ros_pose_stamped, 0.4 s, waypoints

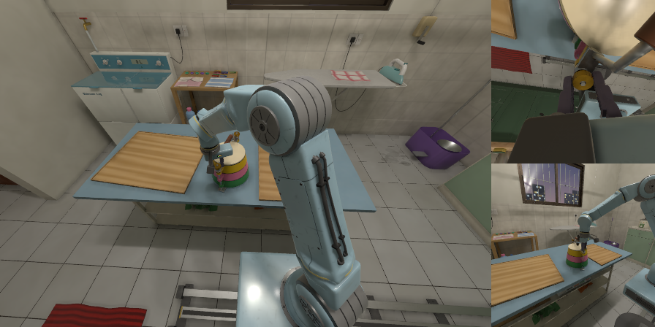R 446 333 184, 0 1 -100, 39 -92 -1, 27. Base. Camera 19 188 674, 67 3 -74, 4 -100 0
pose: {position: {x: 0.4463, y: 0.3327, z: 0.1845}, orientation: {x: -0.980, y: -0.200, z: 0.000, w: 0.003}}
gripper: {position: 0.0268}
base: {forward: 0.0000, left: 0.0000, turn_left: 0.000}

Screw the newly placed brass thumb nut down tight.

pose: {position: {x: 0.4578, y: 0.3329, z: 0.1834}, orientation: {x: -0.973, y: 0.232, z: 0.003, w: 0.002}}
gripper: {position: 0.0170}
base: {forward: 0.0000, left: -0.0001, turn_left: 0.000}
